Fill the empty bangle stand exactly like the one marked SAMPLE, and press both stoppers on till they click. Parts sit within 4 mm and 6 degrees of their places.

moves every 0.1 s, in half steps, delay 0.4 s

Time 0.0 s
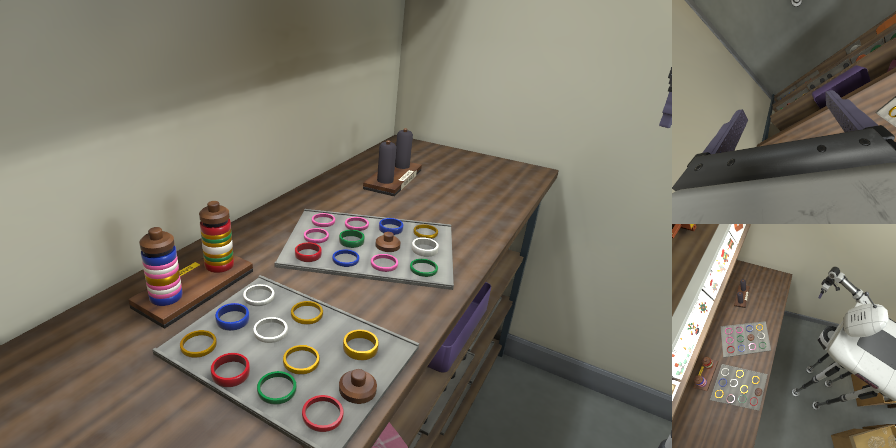C527 R690568514500600501417501445110e731535437

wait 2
R499502505502500499500
R496504514505500497500
R493506520510498494500
R491506528514498492500
R487508537517498490500
R483508547522496490500
R478506554525494488500
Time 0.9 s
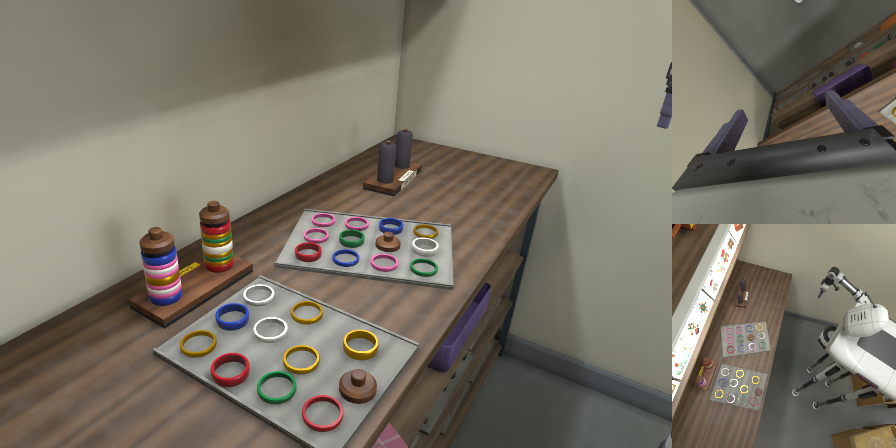C527 R689569517503600505417505444110e730535438

R470504561530492488500e495512531
R462500566534492487500e496514533
R453494571539488487500
R441486573544484488500
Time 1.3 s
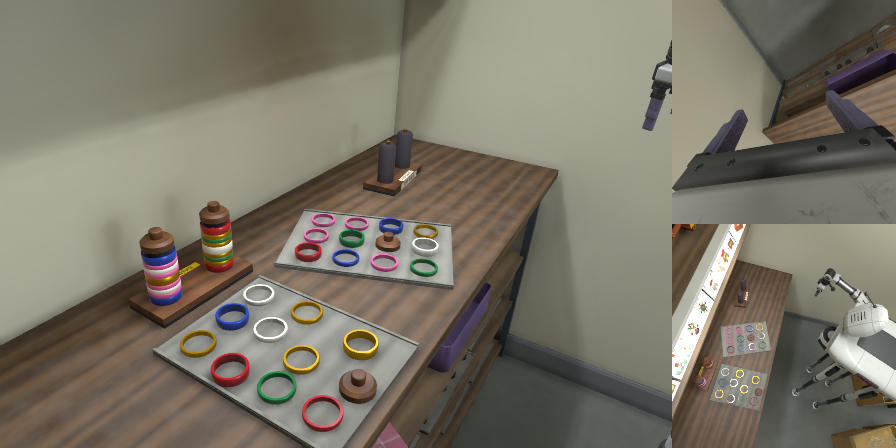C527 R686571525509598517419517444110e730536441

R427478574548480491500
R412468571551476492500
R394458565554470494500
R374448554555464496500e480512546
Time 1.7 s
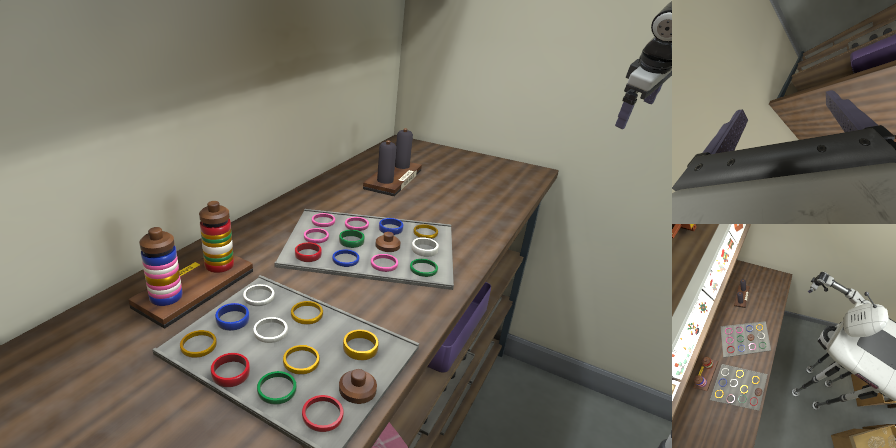C527 R677570539516589543426539445110e728538448

R356438539557460499500e481508543
R343430519558454501500e478512545
R330424494559448503500e478516545
R323420468560442505500e475516544
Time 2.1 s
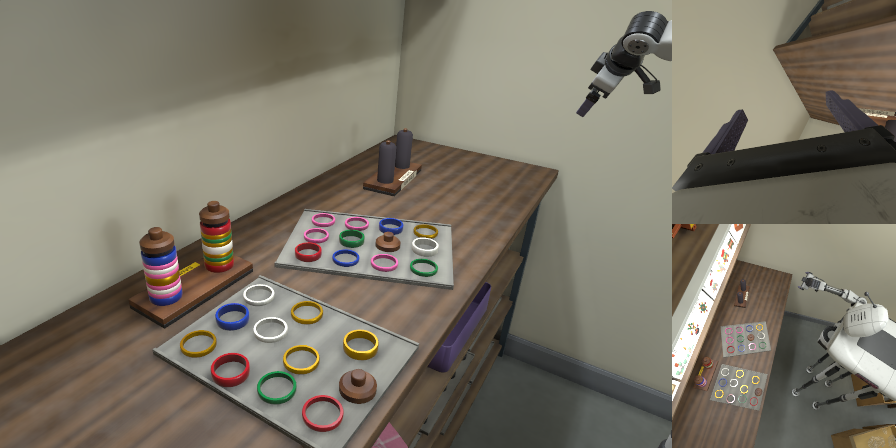C527 R653561555506562578441565453110e724541459

R320416444559438506500e474512543
R325416421558436504500e473510541
R337420400558434501500e473508537
R352430382558432497500e477508532
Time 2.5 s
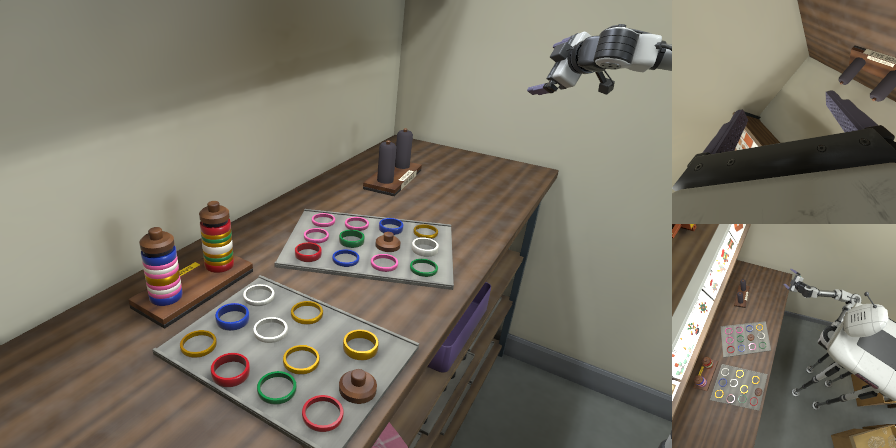C527 R622547556478529593453581464110e720542467

R369444372558432492500e477504527
R387462367558434485500e479500524
R405488368558438476500e480500521
R424514375556442470500e483502519
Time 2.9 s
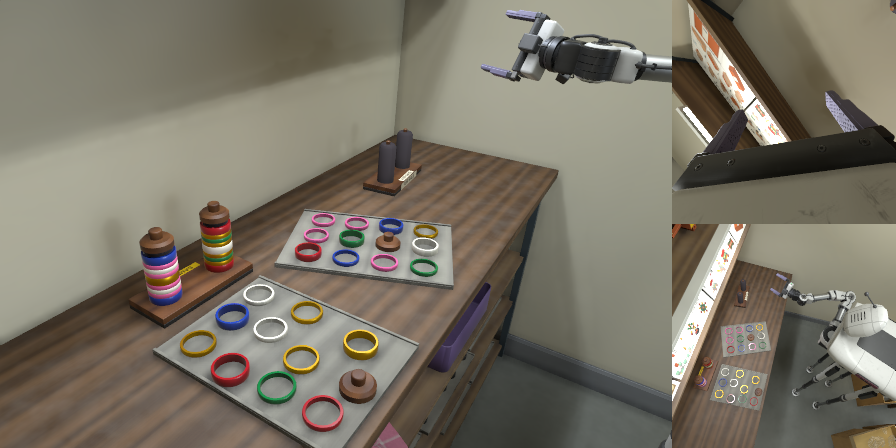C527 R586530538436491577465592481110e714543476

R440540387556446465500e480500518
R454562404555452459500
R467582422555460455500
R480594442552466454500e480492514
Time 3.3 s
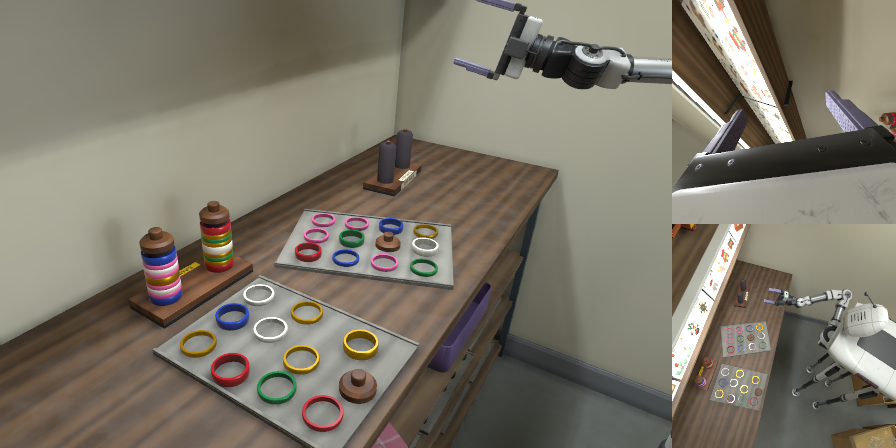C527 R562525506406481527484598514110e707542482

R494600462551472452500e480496514
R505602485548480451500e482496513
R513598506546486451500e482494513
R519590521542490453500e481492511
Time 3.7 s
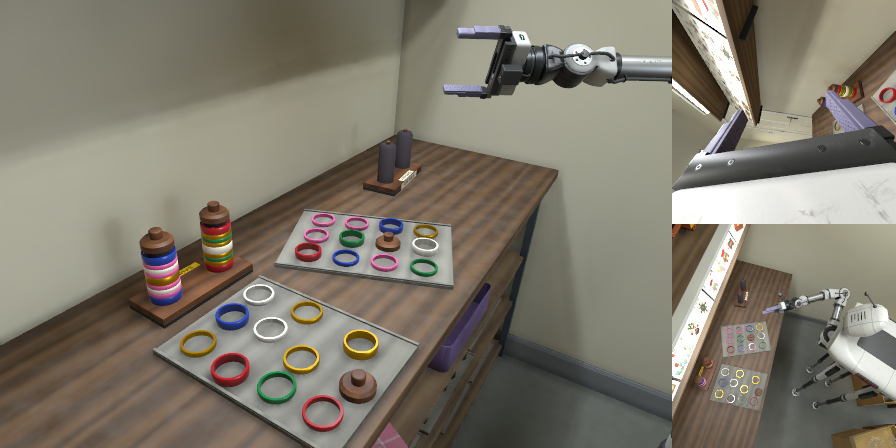C527 R554541489401508494504587550110e703540485

R524580534541496455500e484492509
R527568542539500459500e483488507
R529556550536502463500e485488506
R530546552532504468500e487492505
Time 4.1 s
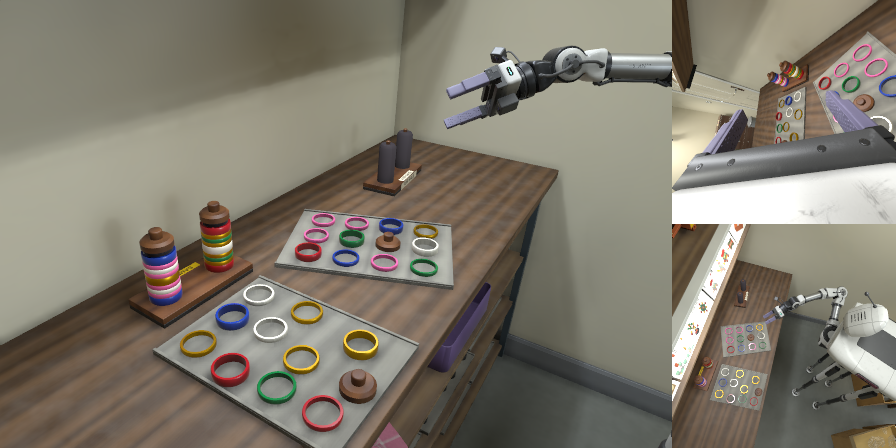C527 R556562489411545492523560577110e699539488

R529536550530506471500e491494505
R527526547527506475500e489494504
R524518542522506478500e489492504
R520512535518506483500e490494503
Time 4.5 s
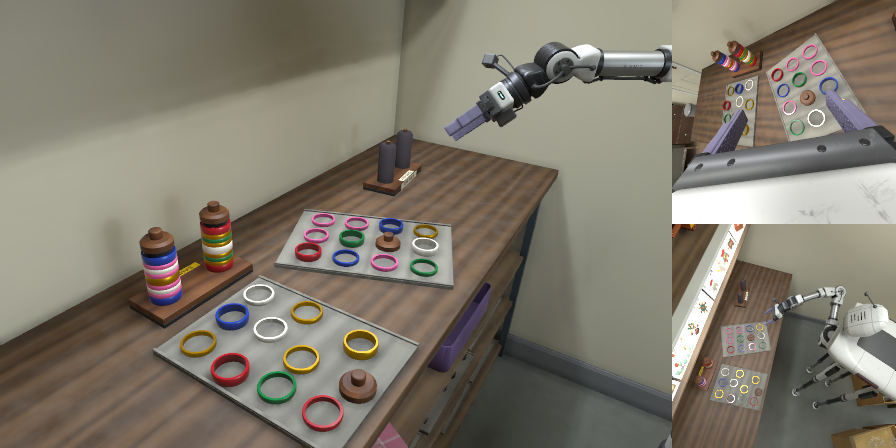C527 R562575499427567508536529589110e696538489

R514508529514506488500e493496504
R510506522511504491500e495498503
R507502512506502494500e498498501
R505500504
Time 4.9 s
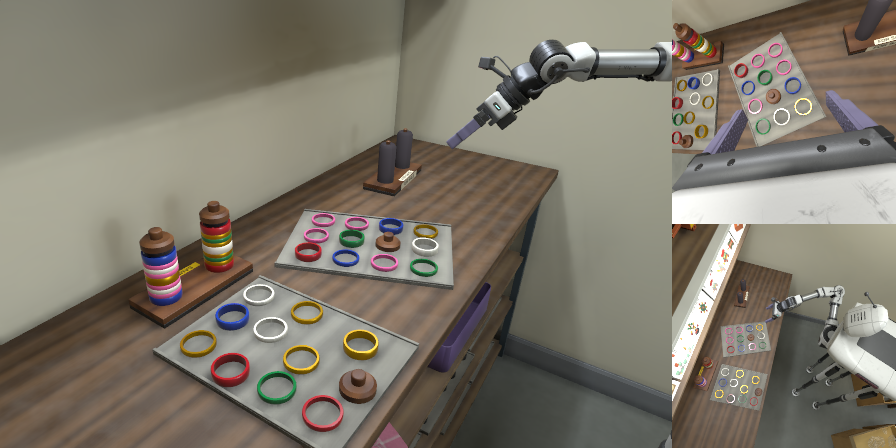C527 R567579508438575522542509590110e695537490

hold
hold
hold
B504497506
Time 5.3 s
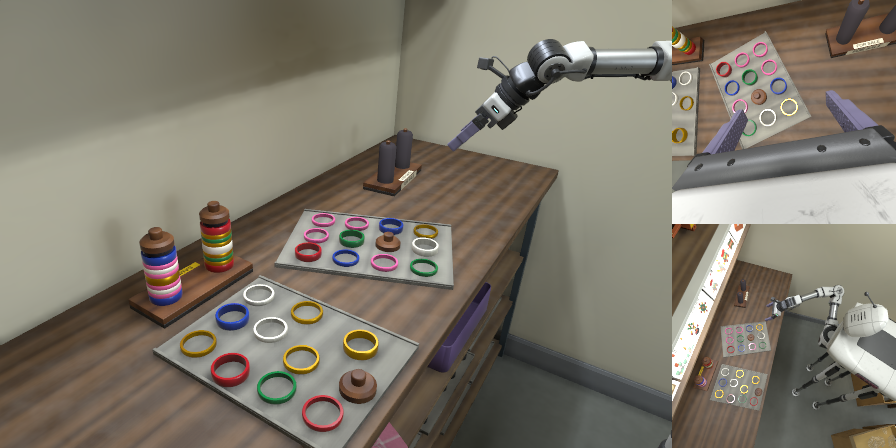C527 R569580512443577529545500589110e694537491

B511490519
B521481536
R498504505500500500500 B530474550
B537469559
R498502501 B541466565
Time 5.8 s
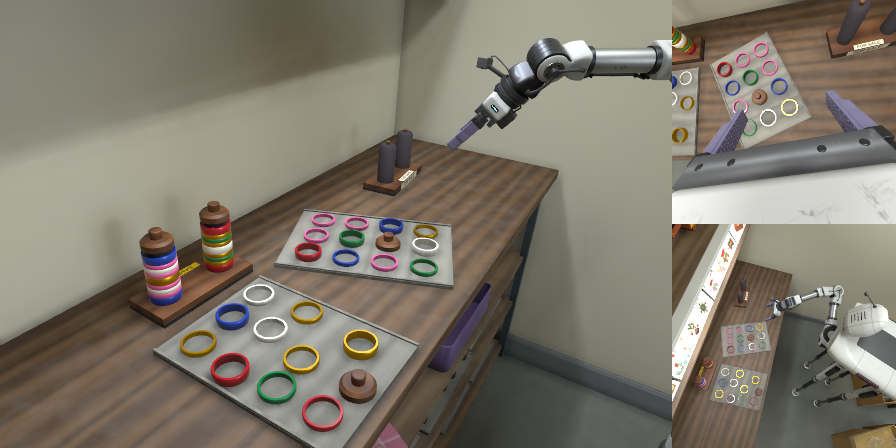C527 R566580511442577527543500590110e691537493

B542465567
B539467565
B535470558
B528476547
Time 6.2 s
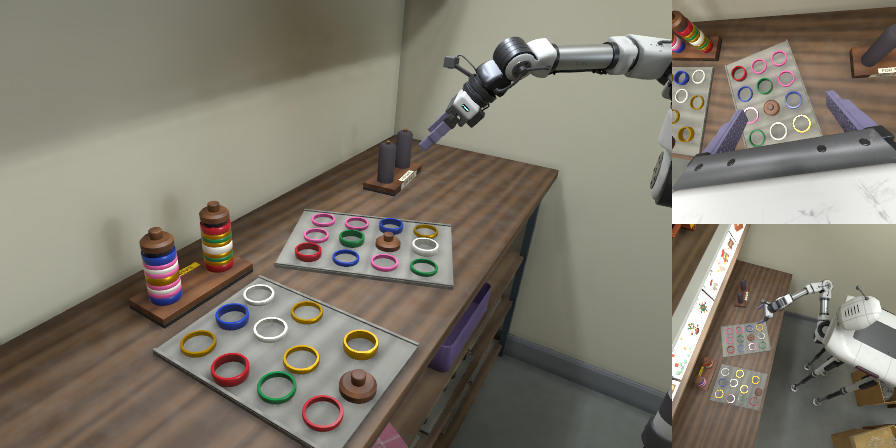C527 R549580510439577519530500596110e678537507

B520483533
B510491517
hold
hold
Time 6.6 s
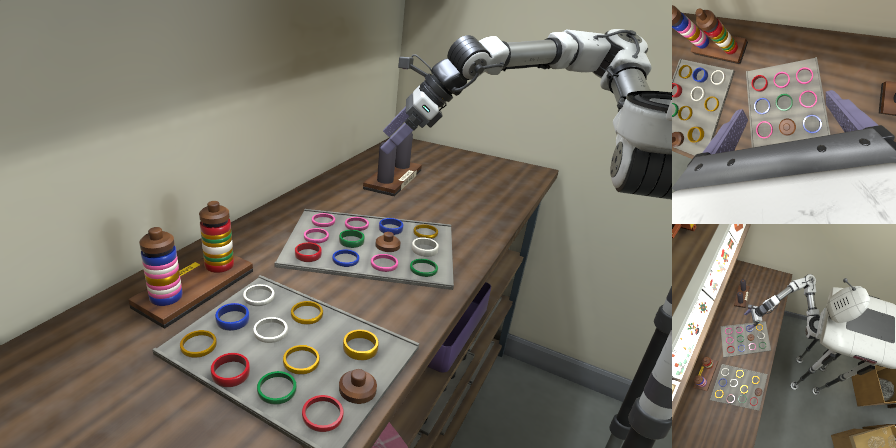C527 R525580504436577506510500600110e649537529

hold
hold
hold
hold
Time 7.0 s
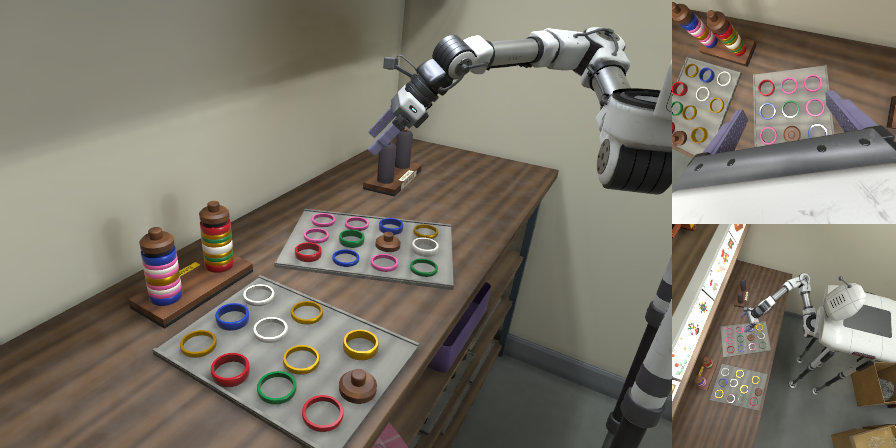C527 R522580503436577504507500600110e644537531

hold
E491499
E470496
E450492
E444491
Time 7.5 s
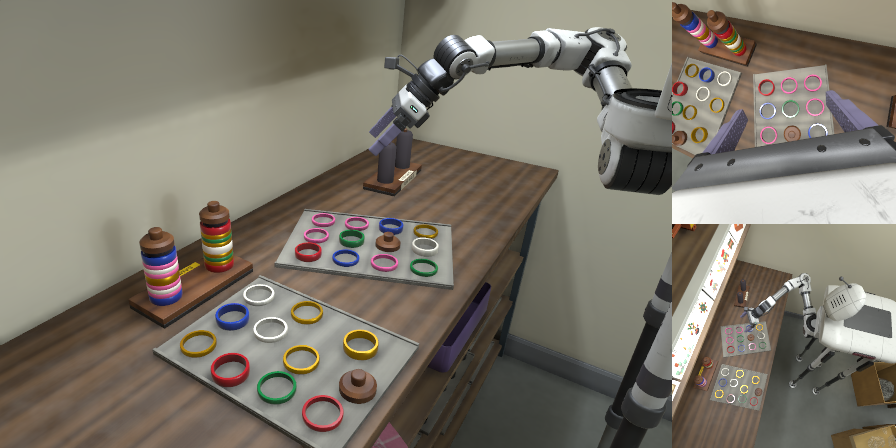C527 R522580503436577504507500600110e644537531

E459493
hold
hold
hold
